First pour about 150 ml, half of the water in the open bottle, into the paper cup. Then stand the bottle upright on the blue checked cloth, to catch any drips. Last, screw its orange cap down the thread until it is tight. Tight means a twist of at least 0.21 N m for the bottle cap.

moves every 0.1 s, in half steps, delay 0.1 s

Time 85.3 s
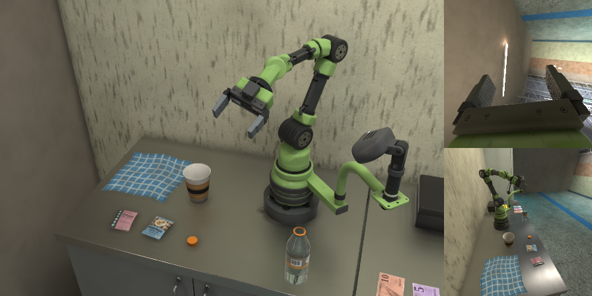C534 R497645486440547436579526445094

hold
R501502494500496500500
R504506483499490498500
R510514468499480498500
R518520455497470495500
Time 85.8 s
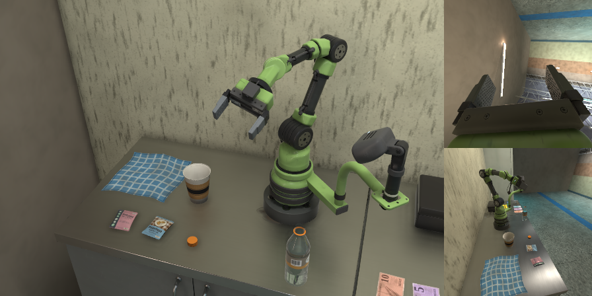C534 R497646484444547432582525449094

R524526446497462495500
R529530441496456493500
R534538440496450493500
R539544442496446491500
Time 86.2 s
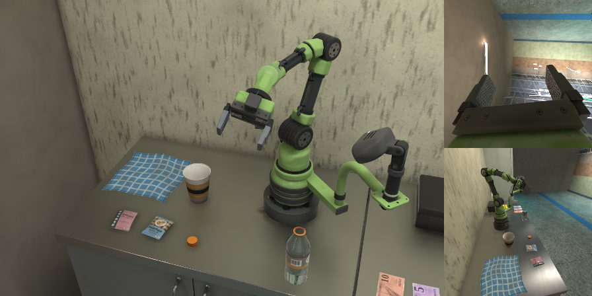C534 R502652474464548420593521471094

R545556445496442491500
R550568449497440489500
R554580456497438489500
R556594467499436487500
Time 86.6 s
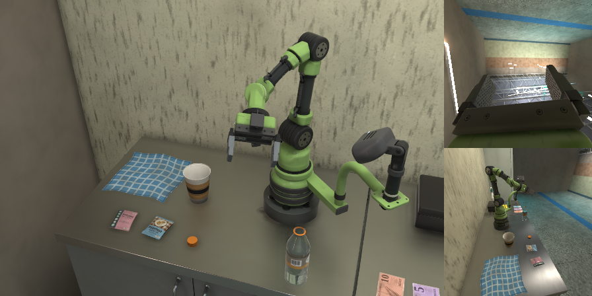C534 R509661466493548413599515500094

R555608477501436488500
R555620487501436488500
R552630497503436488500
R548634506505438489500
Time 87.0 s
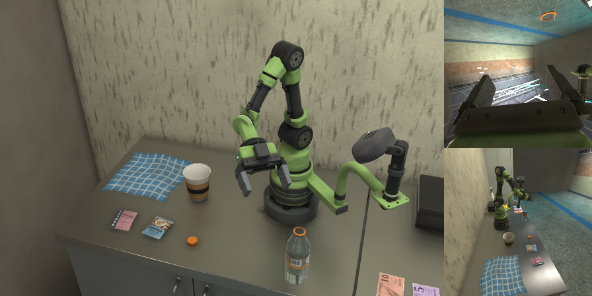C534 R520683462534547419591507542094

R540630512504442491500
R532620519504450493500
R522598518503460495500
R515572516505470497500
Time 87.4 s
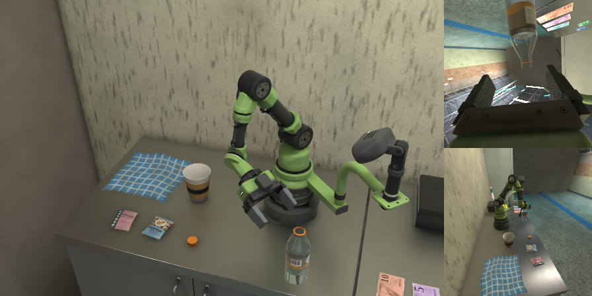C534 R526704464560546435573502568094

R508544510502482499500
hold
hold
R500502500502500500500
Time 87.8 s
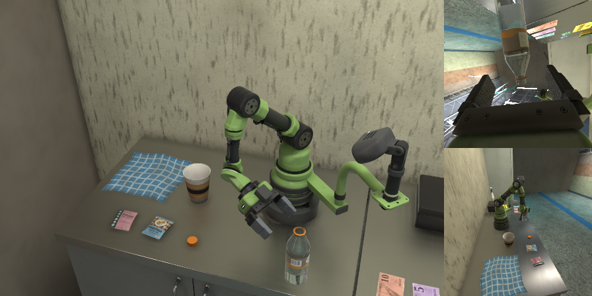C534 R527709465565547440568500574094

hold
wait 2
R506514493500500500480
R514530487
R522552477
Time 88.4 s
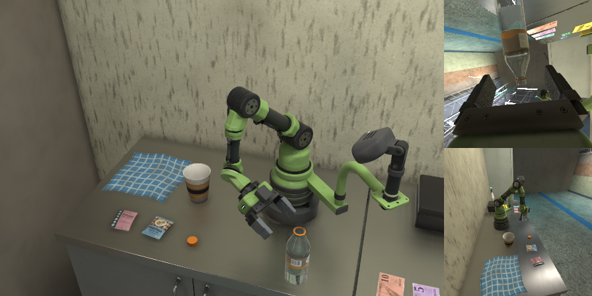C534 R527711465565547440568500574074

R530566470
R538572464
R540570463
R538556464
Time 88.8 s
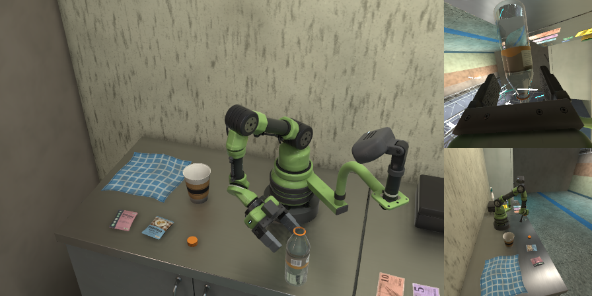C534 R533722459565547440568500574074

R533540469
R521520481
hold
hold
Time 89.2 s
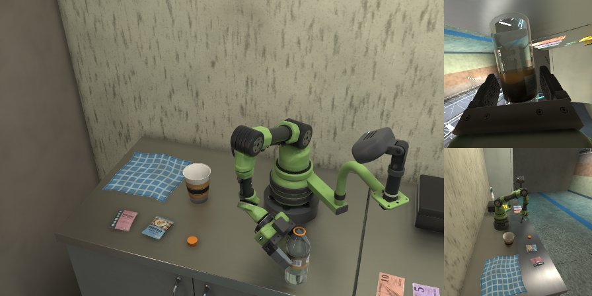C534 R538728455565547440568500574074

R500500500
hold
R500500500500500500496
hold
R500500500500500500496
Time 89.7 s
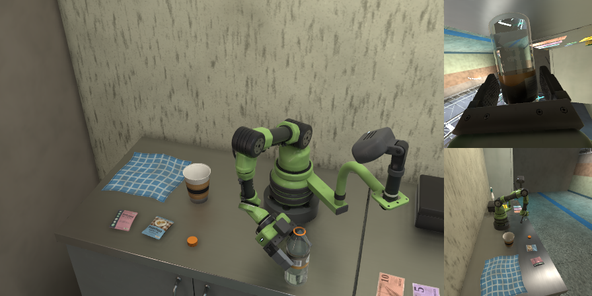C534 R538728455565547440568500574070

hold
R500500500500500500496
hold
R500500500500500500496
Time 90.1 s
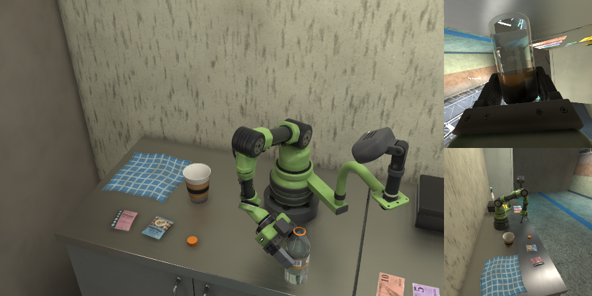C534 R538729455565547440568500574062

hold
R500500500500500500496
hold
R500500500500500500496
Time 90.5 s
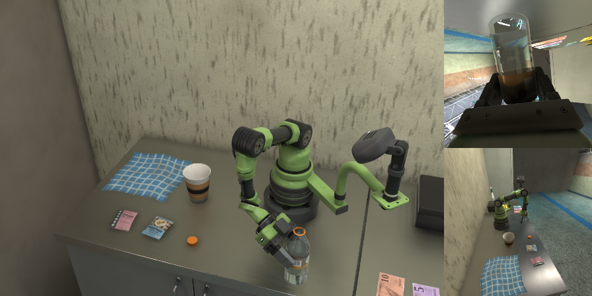C534 R538728455565547440568500574058

R500500500500500500505
hold
R500500500500500500505
hold
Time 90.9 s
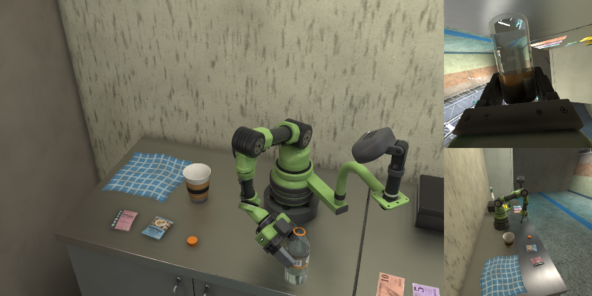C534 R538728455565547440568500574056

hold
R498478500
R490454499498502501500
R453438496494506507500
